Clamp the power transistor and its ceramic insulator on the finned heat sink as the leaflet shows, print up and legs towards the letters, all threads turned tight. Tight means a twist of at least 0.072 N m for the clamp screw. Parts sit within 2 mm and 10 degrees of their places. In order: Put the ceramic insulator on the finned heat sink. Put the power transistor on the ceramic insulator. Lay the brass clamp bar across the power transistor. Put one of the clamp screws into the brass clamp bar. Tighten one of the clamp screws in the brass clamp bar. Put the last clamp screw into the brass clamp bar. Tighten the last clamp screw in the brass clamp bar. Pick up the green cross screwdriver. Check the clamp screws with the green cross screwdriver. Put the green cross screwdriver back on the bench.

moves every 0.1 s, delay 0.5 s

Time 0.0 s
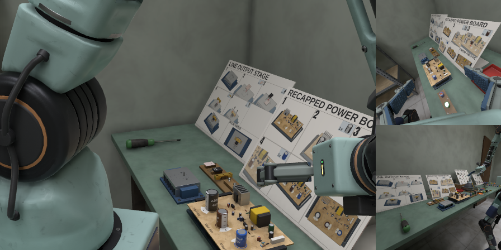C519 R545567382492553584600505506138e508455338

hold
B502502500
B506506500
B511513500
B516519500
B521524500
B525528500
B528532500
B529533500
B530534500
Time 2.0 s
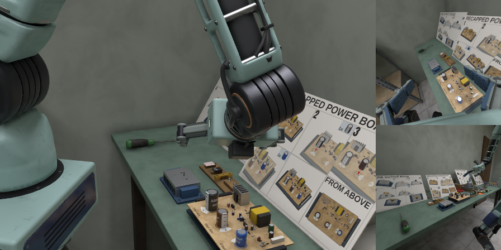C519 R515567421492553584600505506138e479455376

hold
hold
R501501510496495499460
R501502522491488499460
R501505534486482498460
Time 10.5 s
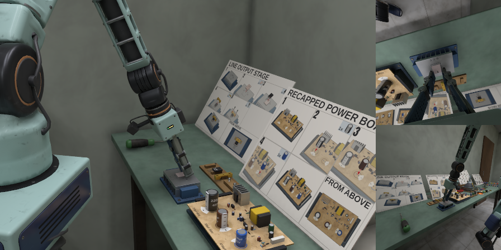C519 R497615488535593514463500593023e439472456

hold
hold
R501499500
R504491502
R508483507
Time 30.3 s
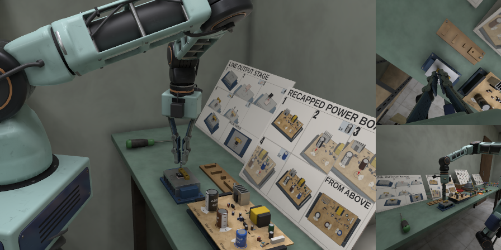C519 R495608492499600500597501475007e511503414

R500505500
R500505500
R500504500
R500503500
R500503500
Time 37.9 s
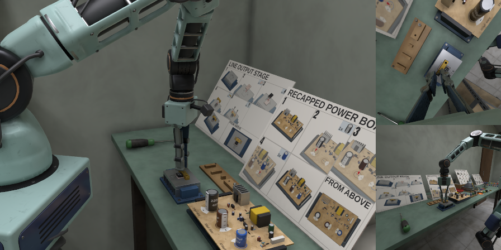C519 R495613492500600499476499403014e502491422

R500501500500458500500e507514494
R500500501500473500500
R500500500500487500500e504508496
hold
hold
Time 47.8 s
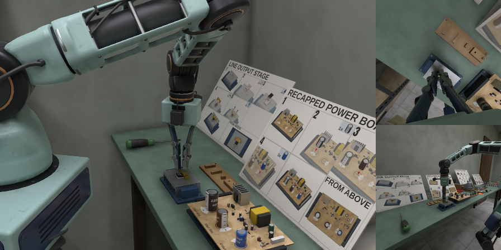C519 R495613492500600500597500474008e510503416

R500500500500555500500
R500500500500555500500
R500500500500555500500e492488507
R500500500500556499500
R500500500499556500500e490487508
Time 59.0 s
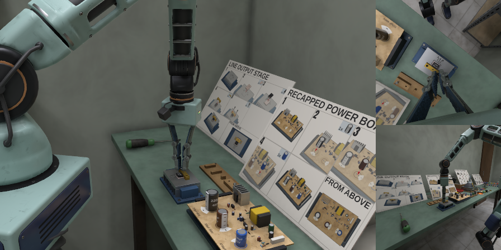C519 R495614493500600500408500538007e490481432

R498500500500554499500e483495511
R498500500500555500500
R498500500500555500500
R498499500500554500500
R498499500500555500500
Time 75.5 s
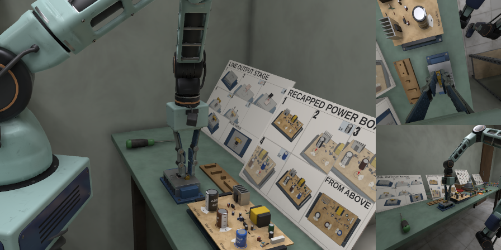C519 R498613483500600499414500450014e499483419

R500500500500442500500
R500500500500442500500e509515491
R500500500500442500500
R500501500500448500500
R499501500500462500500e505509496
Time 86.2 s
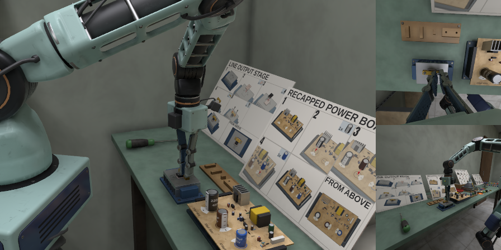C519 R498613483500600500556500417008e508495411

R500500499500554499500
R500500499500555500500
R500500499500556500500
R500500499499554500500e487489512
R500500499499554500500
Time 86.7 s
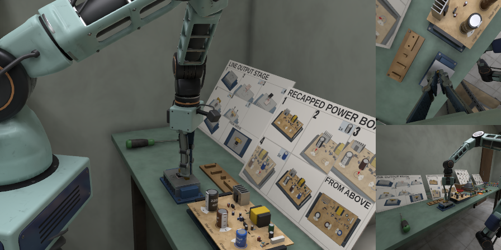C519 R498613483500600500455500411008e503488415

R500500499500556500500
R500500499500555500500e486490512
R500500499499555500500
R500500499499555500500
R499500499500555500500e484492513
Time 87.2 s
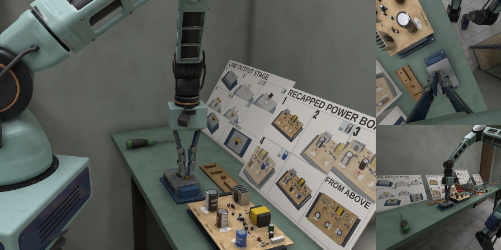C519 R498613483500600500400500493008e496481421

R499500499500556499500
R499500499499555499500
R499500499499555500500e484495513
R499500499500555500500
R499500500500555499500
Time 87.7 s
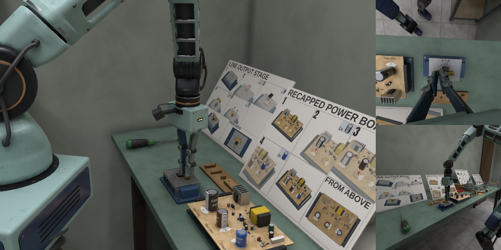C519 R499613483500600500444500583008e488476429

R499500500500555499500e483497513
R499500500500554500500
R500500500500555500500
R500500500500554499500
R500500500500553499500
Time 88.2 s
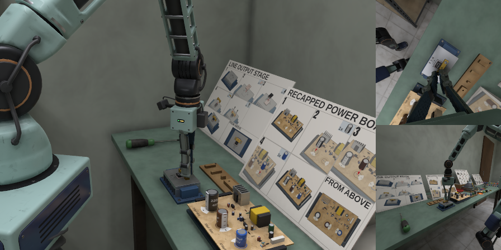C519 R499614483500600500544500590008e479473436

R500500500500535499500
R500500500500514500500
hold
hold
R500500500499500500510
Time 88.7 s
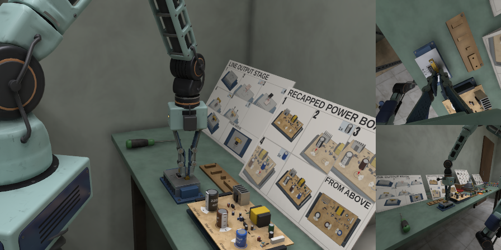C519 R498614483500600500600500506008e470471443

R500500500499500500506
hold
hold
R501500500500491500500
R501499500500468500500
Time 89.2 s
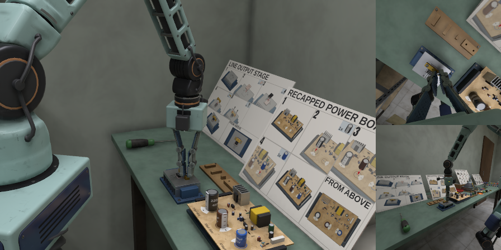C519 R498614483500600500597500474008e467471445

R500498500500450500500
R500498500500443500500e518499485
R499500500500442501500
R500501500500442501500
R500500500500443501500
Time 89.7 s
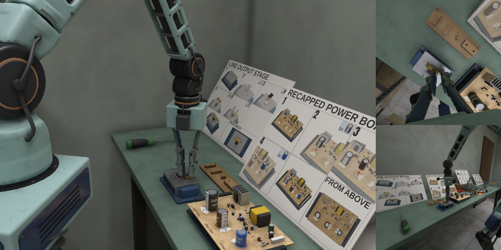C519 R498613483500600499598500479014e467472445

R500499500500442500500
R500500500500442500500e519505485
R500501500500443501500
R501500500500444501500
R500500500500443500500
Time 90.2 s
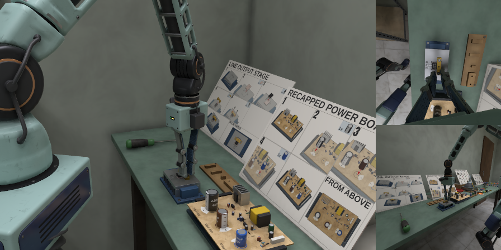C519 R498613483500600499568500573014e475472438

R499500500500442500500e517509486
R499501500499443500500
R501500500500444500500
R500500500500443501500e519512485
R500500500499443501500
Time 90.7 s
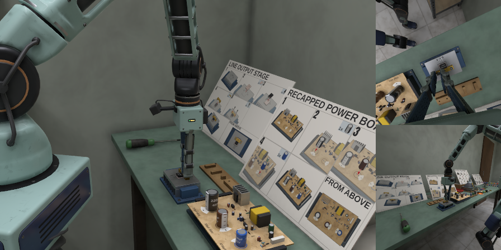C519 R499613483500600500467500594014e485474430

R500501500500444500500
R500501500500443500500e515513487
R500500499500442500500
R500500500500442500500
R499500501500443500500e513515488
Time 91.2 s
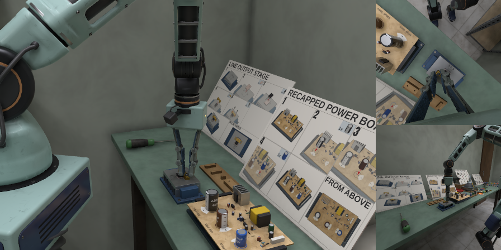C519 R498613483500600500401500512014e494479423

R500500500500442500500
R501500499500443500500
R500500500500443500500e511515491
R500500501500443500500
R500501500500443500500
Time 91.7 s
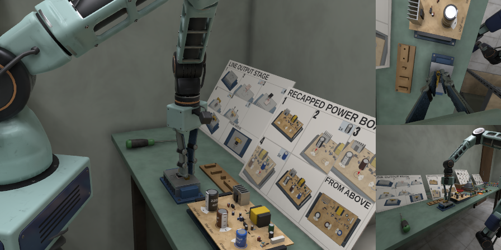C519 R498613483500600500442500418014e502486417

R499501500499443500500e508515493
R500501500499448500500
R501501500500464500500
R500501500500478500500
R500501500500490500500
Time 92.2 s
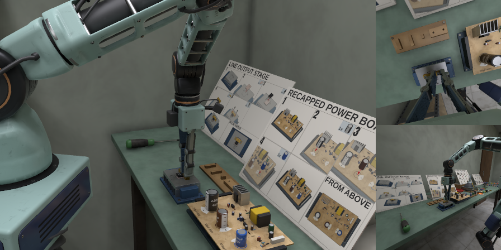C519 R499613483500600500547500412014e508494411

hold
hold
R500500500500501500486
hold
hold
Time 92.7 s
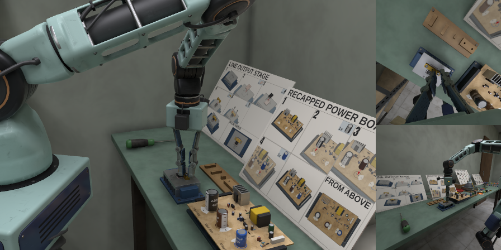C519 R499613483501600499596499472014e511499409

hold
hold
hold
R500500500500501500500
R500500500500519500500e499498500
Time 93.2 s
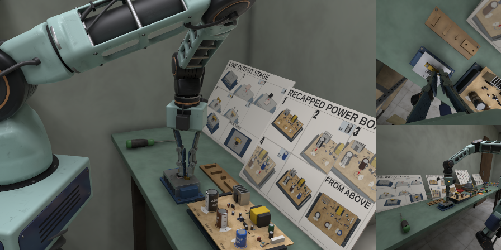C519 R498613483500600499597499474008e511500409

R500500500500541500500
R500500500500552500500e494488505
R500500500500554500500
R500500500500554500500e493488506
R500500500500555499500
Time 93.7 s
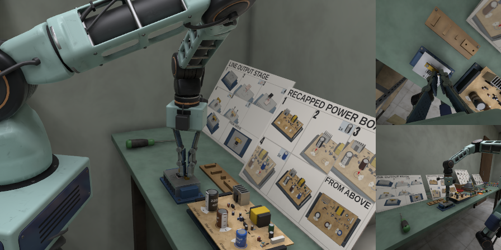C519 R498613483500600499596499474008e511499409

R500500499500556499500e491487508
R500500499500555500500
R500500499500555500500
R500500499500556500500e489487511
R500499499499555500500
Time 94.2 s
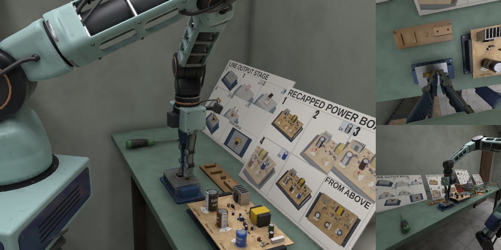C519 R498613483500600499538499407008e507494412

R500499499499555500500
R500499499500554499500e486487512
R500499499499555499500
R500500499499555500500
R499500499500555500500e485489512
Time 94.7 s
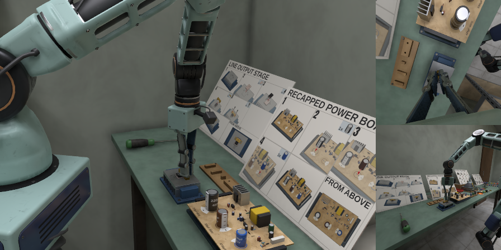C519 R498614483500600500438500421008e502487416

R499500499500556500500
R499499499500555500500
R499499499499555500500e484491513
R499499499499555500500
R499499499500555500500
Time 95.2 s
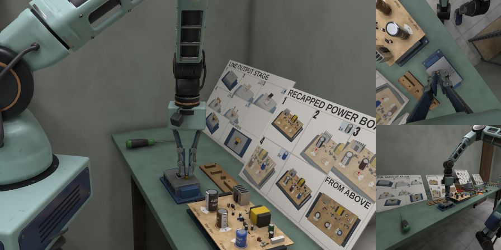C519 R498614483500600500401500513008e495480423

R499499499500554499500e483493513
R499499499500554499500
R499499499500555500500
R499499500500554500500
R499499500500554500500e484497513
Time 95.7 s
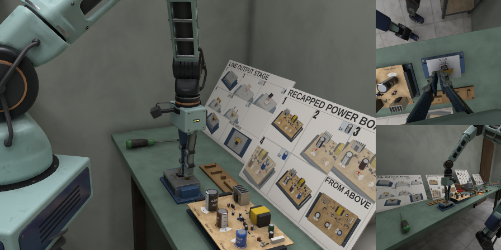C519 R498614483500600500463500593008e486475430

R499499500500555500500
R500499500500556500500
R500499500500555500500e483499513
R500499500499553499500
R500499500499536499500
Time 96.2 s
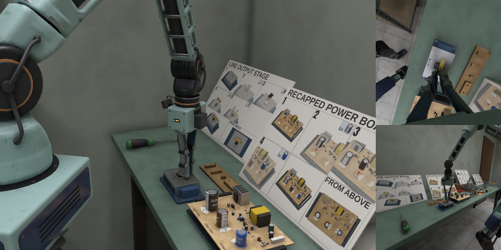C519 R498614483500600500562500579008e477472437

R500499500500514499500
hold
hold
hold
hold
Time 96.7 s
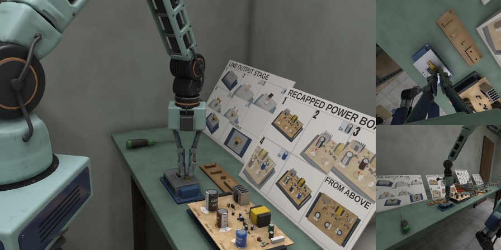C519 R498614483500600500599500487008e468471444

hold
R500498500
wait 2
R500498500500500500540
R500497500
hold
R499497500499499500500
R499491501499495500500
R498484505500489500500
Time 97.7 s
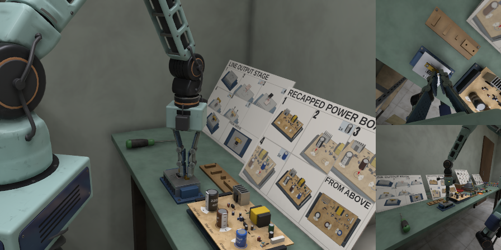C519 R498614483500600500597500475008e466471445

R489485518501480498500
R481490534501473496500
R475496544500470494500
R473500548501469493500
R473501546500470493500
